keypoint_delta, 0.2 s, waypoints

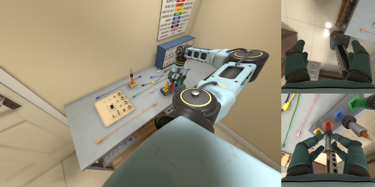R 256 484 541, -2 100 -10, 97 0 -24, 21, tips 19 -18 131, 19 19 131, -19 19 131, -19 -19 131. L -433 291 -79, 0 100 0, 62 0 78, 112, tips 19 66 131, 19 -66 131, -19 -66 131, -19 66 131. Base. Head -52 50. Camera 618, 0 76 65, 100 0 0

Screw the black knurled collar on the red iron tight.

R500500500504500500495500501t500501500i500499500m500500501r500500501 L500500500 B500500500 E501500
